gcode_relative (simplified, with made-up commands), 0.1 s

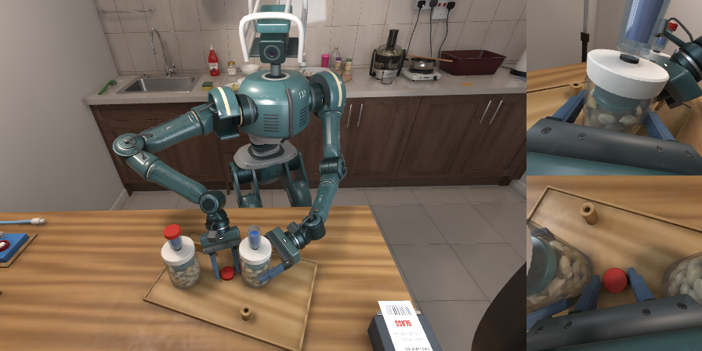R 455 -352 25, 53 -5 -85, -10 -100 -1, 48. L 492 -281 63, 11 -97 -20, -99 -11 0, 89. Base. Camera 933 -417 705, -75 30 -59, 39 92 -3

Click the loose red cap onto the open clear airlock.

T1 G91 G1 X0.2 Y-0.5 Z0.1 A-0.2 B0.2 C0.0 S34.3
T2 G91 G1 X0.0 Y0.0 Z0.0 A0.0 B0.0 C0.0 S84.0
